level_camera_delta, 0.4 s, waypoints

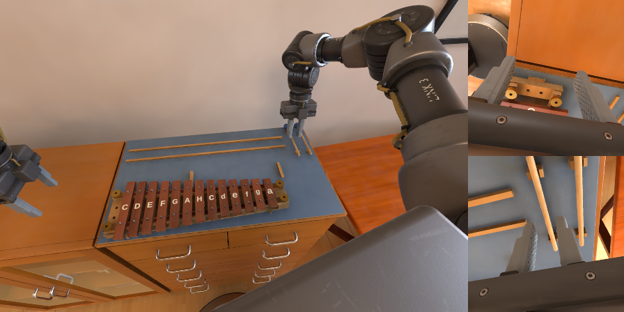R 221 516 549, 3 97 -25, 99 0 13, 24. L -450 425 238, 0 100 0, -13 0 99, 70. Base. Camera 1522, 0 76 65, 100 0 0

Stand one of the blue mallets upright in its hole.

R501530500501500500500 L500500500 B500500500
